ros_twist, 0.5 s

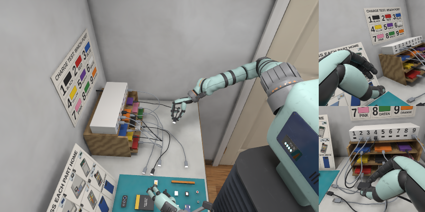R 312 -398 175, 39 64 -66, 85 -52 0, 4, tips 13 28 105, 14 51 106, 5 37 53. L 453 -67 207, 2 -72 -69, -78 42 -47, 26, tips 13 -20 104, 18 -58 105, 4 -58 105. Base. Camera 509 192 875, -14 -69 -71, -98 19 0

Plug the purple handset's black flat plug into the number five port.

right_twist: {linear: {x: 0.060, y: -0.050, z: 0.048}, angular: {x: -0.01, y: -0.01, z: -0.71}}
right_gripper: {position: 0.000}
right_thumb: {thumb_x: 0.000, thumb_y: 0.000, thumb_z: 0.000}
right_index: {index_x: 0.000, index_y: 0.000, index_z: 0.000}
right_middle: {middle_x: 0.000, middle_y: 0.000, middle_z: 0.000}
left_twist: {linear: {x: 0.000, y: 0.000, z: 0.000}, angular: {x: 0.00, y: 0.00, z: 0.00}}
left_gripper: {position: 0.026}
left_thumb: {thumb_x: 0.000, thumb_y: 0.000, thumb_z: 0.000}
left_index: {index_x: 0.000, index_y: 0.000, index_z: 0.000}
left_middle: {middle_x: 0.000, middle_y: 0.000, middle_z: 0.000}
cmd_vel: {linear: {x: 0.000, y: 0.000}, angular: {z: 0.000}}
